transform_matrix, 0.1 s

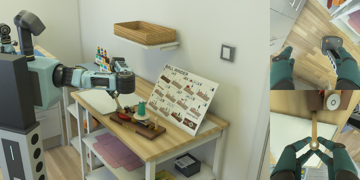R 376 -312 903, 10 22 -97, -91 40 0, 11, tips 19 -15 131, 19 12 131, -19 5 131, -19 -8 131. L 302 370 1046, 0 0 -100, 0 -100 0, 112, tips 19 66 131, 19 -66 131, -19 -66 131, -19 66 131. Base. Camera -1065 -976 1620, 86 31 -40, 34 -94 0
right matrix: -0.393 -0.914 0.098 0.376 -0.889 0.405 0.216 -0.312 -0.237 -0.003 -0.971 0.903; gripper: 0.011; thumb: 0.019 -0.015 0.131; index: 0.019 0.012 0.131; middle: -0.019 0.005 0.131; ring: -0.019 -0.008 0.131
left matrix: 1.000 0.000 -0.002 0.302 0.000 -1.000 0.000 0.370 -0.002 0.000 -1.000 1.046; gripper: 0.112; thumb: 0.019 0.066 0.131; index: 0.019 -0.066 0.131; middle: -0.019 -0.066 0.131; ring: -0.019 0.066 0.131
base: 0.000 0.000 0.000

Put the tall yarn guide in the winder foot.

right matrix: -0.411 -0.912 0.003 0.366 -0.912 0.411 -0.014 -0.339 0.012 -0.008 -1.000 0.912; gripper: 0.000; thumb: 0.019 -0.013 0.131; index: 0.019 0.009 0.130; middle: -0.019 0.002 0.129; ring: -0.019 -0.005 0.129
left matrix: 1.000 0.000 -0.001 0.302 0.000 -1.000 0.000 0.370 -0.001 0.000 -1.000 1.046
